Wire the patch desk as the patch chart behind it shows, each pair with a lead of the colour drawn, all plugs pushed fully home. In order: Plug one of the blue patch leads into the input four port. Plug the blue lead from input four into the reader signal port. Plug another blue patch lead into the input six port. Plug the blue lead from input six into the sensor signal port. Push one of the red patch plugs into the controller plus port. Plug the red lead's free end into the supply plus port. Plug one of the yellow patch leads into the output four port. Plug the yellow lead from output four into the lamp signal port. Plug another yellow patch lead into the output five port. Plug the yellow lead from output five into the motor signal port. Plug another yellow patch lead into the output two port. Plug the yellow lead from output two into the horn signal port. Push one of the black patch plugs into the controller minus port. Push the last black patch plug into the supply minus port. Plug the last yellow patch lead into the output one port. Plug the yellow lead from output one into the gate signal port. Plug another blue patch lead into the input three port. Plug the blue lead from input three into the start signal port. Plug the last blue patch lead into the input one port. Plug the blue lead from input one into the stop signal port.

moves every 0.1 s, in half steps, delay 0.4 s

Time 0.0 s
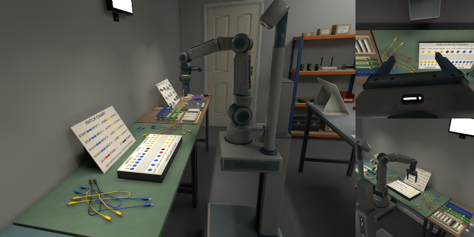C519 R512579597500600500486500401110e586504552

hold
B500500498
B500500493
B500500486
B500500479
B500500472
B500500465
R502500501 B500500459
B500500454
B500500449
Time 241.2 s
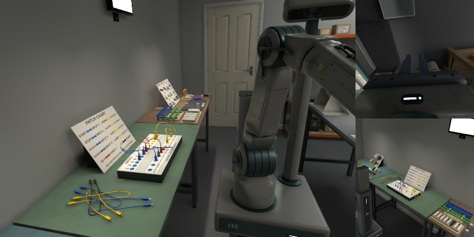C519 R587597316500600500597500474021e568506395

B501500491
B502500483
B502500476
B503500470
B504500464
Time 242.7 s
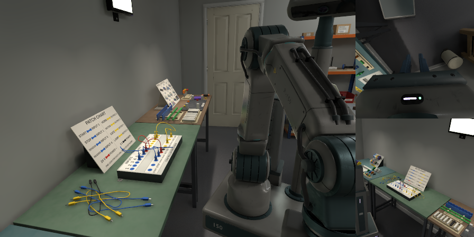C519 R544597309500600500582500443021e552506390

B510499415
B510499415
R499500502 B510499414
B511499413
B511499413
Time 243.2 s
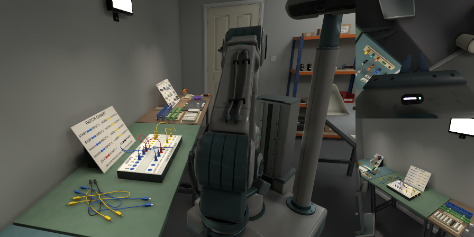C519 R508597316500600500561500421021e540506391

B510499414
B510499416
B510499418
B510499421
B509499423
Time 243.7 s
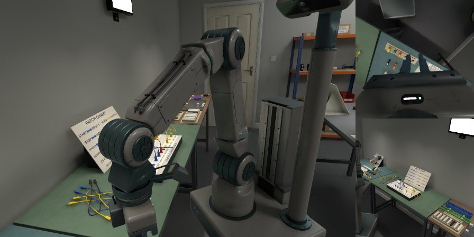C519 R474597336500600500533500406021e528506397

B509499427
B508499431
B508499436
B507500441
R501498498 B506500447
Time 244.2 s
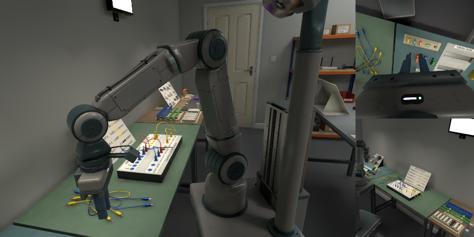C519 R449597362500600500505500400021e518506405

B506500452
B505500457
B504500463
B504500470
B503500477
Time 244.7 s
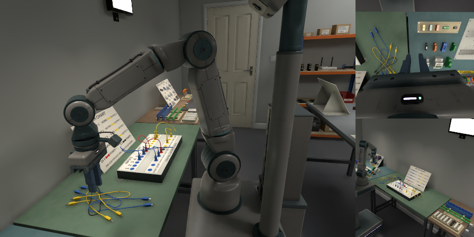C519 R437597386500600500483500401021e513506413

B502500484
R501500498 B501500490
hold
hold
hold
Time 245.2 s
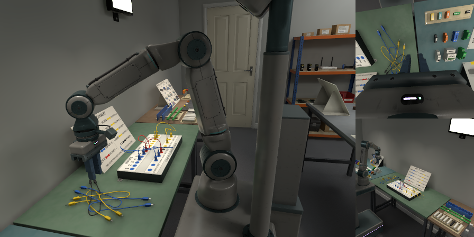C519 R432597398500600500473500404021e512506417

R502516513500500500506 B500500500
R502536526499502497500
R504562543494506481500
R506582557488512462500
R506594566482516448500
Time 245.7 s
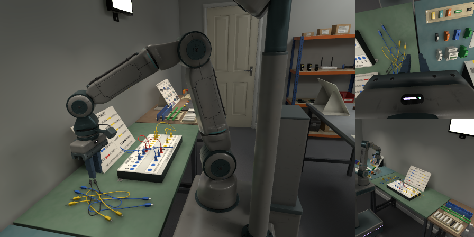C519 R432598400500600500472500404027e511506417

R508596567476518442500
R509598564474520441500
R508600558472520442500
R506602544471518444500
R505602534472516449500
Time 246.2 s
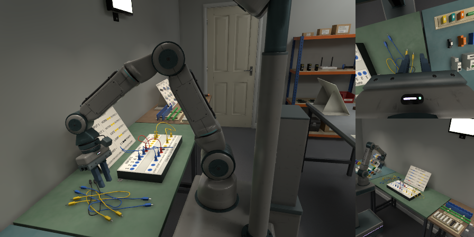C519 R434619414535593486461500408027e486515425

R504594518482512466500
R503578506490506484500
R503554499496502495500
R500536500
hold
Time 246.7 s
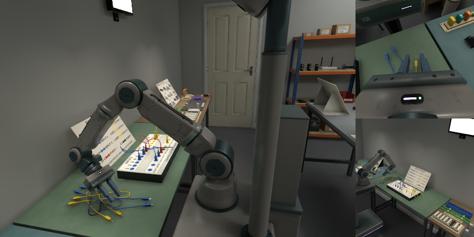C519 R435646425567561458447500415027e456546441

R500504500
hold
hold
R501502498500502500500
R500506496500504500500
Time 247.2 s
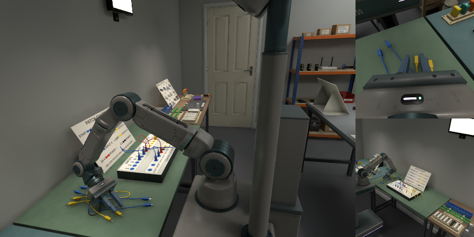C519 R436655425568559457446500416027e452553443

R499508493500506500500
R498510495
R501510498
R500512500
R500512500
R500512500
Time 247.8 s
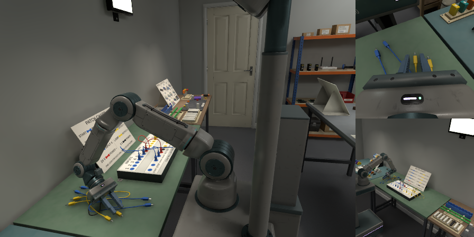C519 R435656424567559455444500417027e451553443

R500512500
R500510500
R500500500
hold
hold
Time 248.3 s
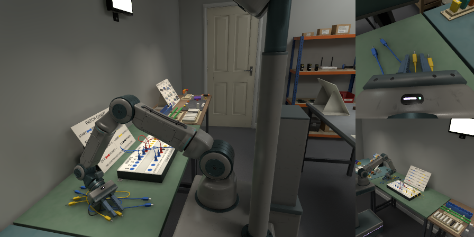C519 R435659424567559454444500417027e450556443

hold
hold
hold
R500500500500500500473
hold
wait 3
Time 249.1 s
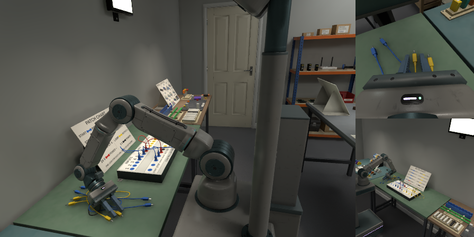C519 R435659424567559454444500417027e450556443

hold
R496482507
R486458518502500501500
R464432538507500508500
R441416557513498518500
R422422572520496531500
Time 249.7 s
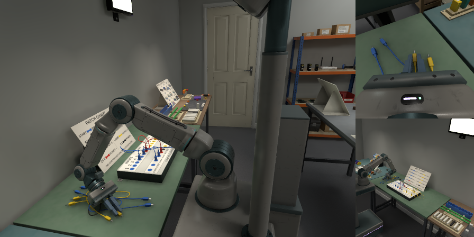C519 R435658424567559454444500417011e451555443

R411440580528494542500
R400454583531494548500
R393460584531494553500
R388462584532492555500
R387462581532492555500
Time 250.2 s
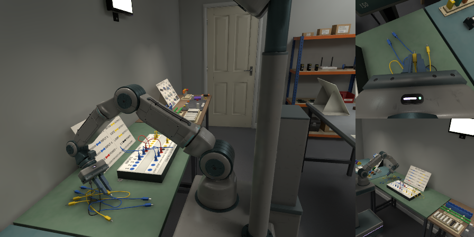C519 R418640440553578466446500416011e457544443

R385460577532492555500
R385456573532492555500
R392438563531492557500
R407414553530494559500
R433388537528494558500
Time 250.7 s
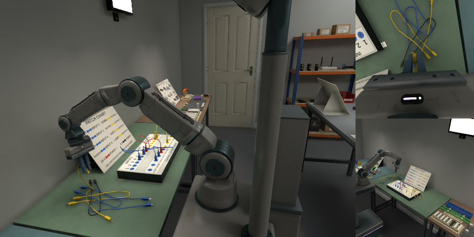C519 R389629462510599494452500412011e461539441

R458370523527492557500
R481362510527492557500
R496360503525492556500
R504360497520492549500
R506358497516492538500
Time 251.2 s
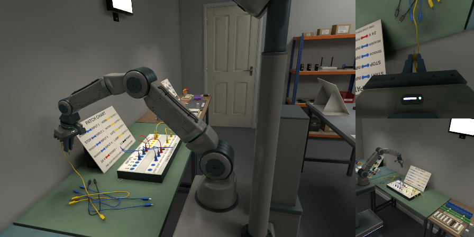C519 R367604475459589519458500409011e472527437

R506358497508494523500
R506358497503494511500
R507358499501494503500
R506358497500494500500
R506360497
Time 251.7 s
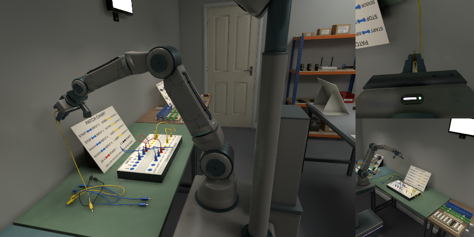C519 R368565474427562528464500407011e493513431

R506366497500498500500
R505384498
R503408499
R501438498
R501460498
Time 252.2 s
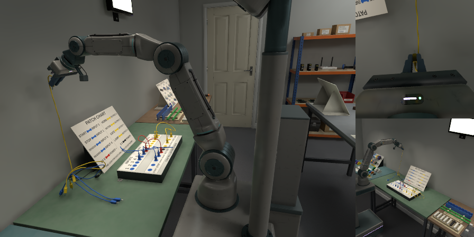C519 R370531474425562525468500405011e496511432

R502480501
hold
hold
hold
hold
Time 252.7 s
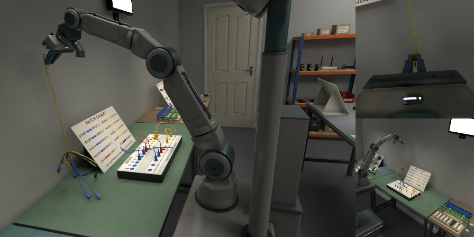C519 R370512473425562525468500405011e489515434

hold
hold
hold
hold
hold
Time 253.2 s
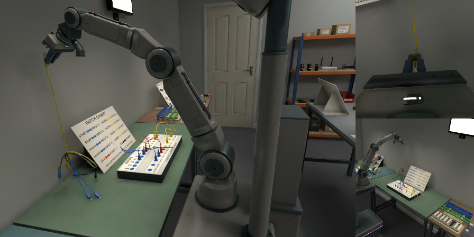C519 R370512473425562525468500405011e489515434

hold
hold
hold
hold
hold
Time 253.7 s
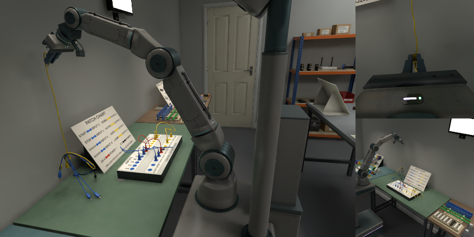C519 R370512473425562525468500405011e489515434

hold
hold
hold
hold
R505498496
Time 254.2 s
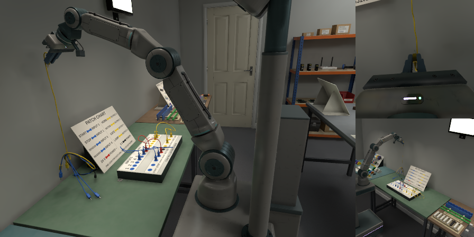C519 R370512473425562525468500405011e489515434

R512498490499500497500
R519498485498500495500
R525500482497500492500
R533500477497500489500
R538500470495500488500
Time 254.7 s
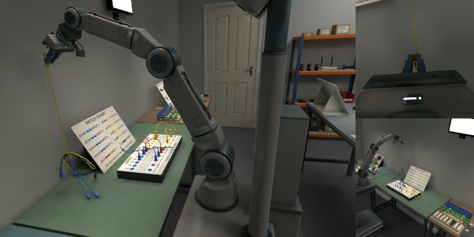C519 R371512472426562525468500405011e490514433

R544502464496500486500
R550502461495500484500
R554504458493500483500
R553506460493500483500
R551508459495500484500
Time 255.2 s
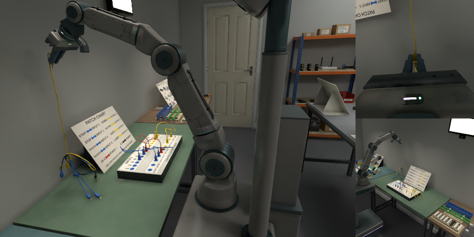C519 R380512465432570523468500405011e495511430

R550510461495500484500
R546514463495500484500
R542518468496500486500
R534524475497500489500
R529528479496500491500
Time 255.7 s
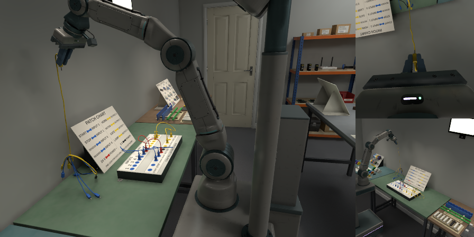C519 R394514455444580519468500405011e503508426

R520534483497500494500
R514536487498498495500
R508524493
hold
hold
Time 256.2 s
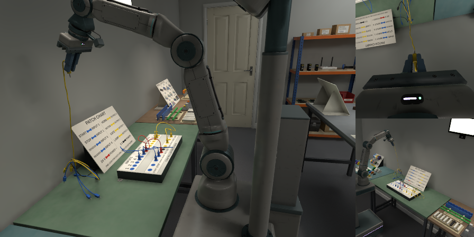C519 R403521448451586516468500405011e511506424

hold
hold
hold
hold
hold
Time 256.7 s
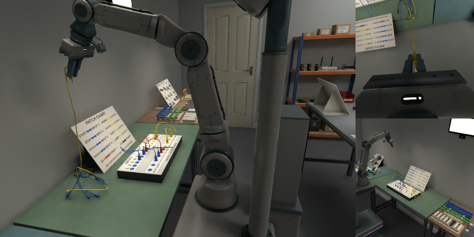C519 R404524447453587516469500405011e512505423

hold
hold
hold
R507500495499500497500
R515500490498500495500
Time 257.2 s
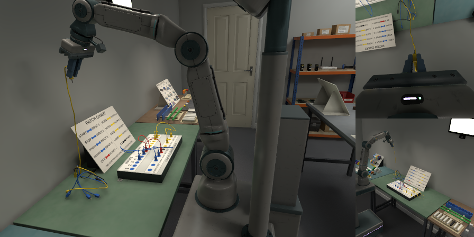C519 R404524447453587516469500405011e512505423

R523500483497500492500
R527500478497500489500
R530500477496500486500
R530502477496500486500
R530504477495500488500
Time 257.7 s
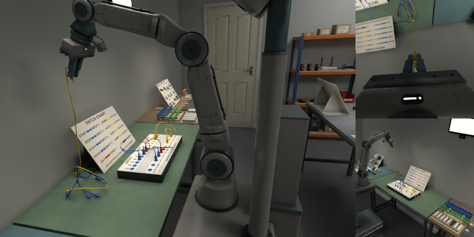C519 R407524445456588515469500405011e513505423

R531506476495500488500
R531508476496500486500
R529512475496500486500
R528518476496500486500
R530524477496500486500
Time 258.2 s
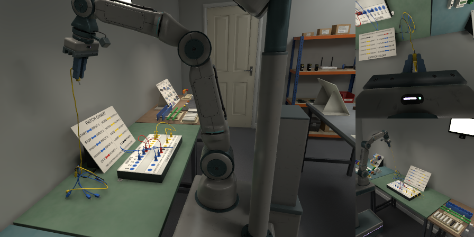C519 R415525439466593511469500405011e515505422

R525530482497500489500
R516534486497500494500
R508522493
hold
hold
